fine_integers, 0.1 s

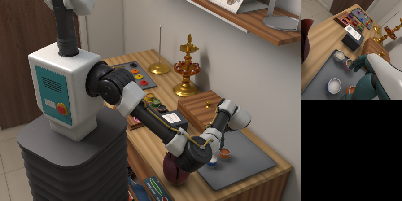R 392 -415 936, 0 0 -100, 50 87 0, 64, tips 15 7 124, 24 86 126, 7 86 125, -10 40 66, -22 39 60. Base. Camera -741 -784 1924, 71 44 -56, 54 -84 2
39221,-41488,93630,8129,30325,-1,6352,1527,747,12446,2407,8570,12560,657,8629,12548,-982,3985,6608,-2154,3881,5974,0,0,0

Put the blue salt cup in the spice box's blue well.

39115,-41410,91835,8129,30316,-3,6340,1527,676,12445,2409,8551,12560,652,8720,12548,-986,3976,6600,-2130,3877,5978,-7,4,0
